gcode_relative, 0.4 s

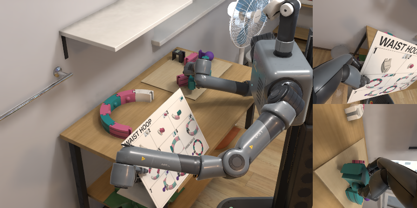R 332 -456 92, -39 -60 -70, 84 -55 1, 32, tips 16 21 123, 26 69 125, 6 70 125, -14 63 121. L 581 301 148, -67 -55 -50, -74 44 51, 0, tips 17 -39 124, 24 -52 125, 6 -53 124, -13 -54 121. Camera 510 1409 1205, 1 -82 -57, -100 0 -2

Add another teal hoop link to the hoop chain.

T1 G91 G1 X72.1 Y21.7 Z27.0 A-0.3 B0.2 C9.6 S17.0
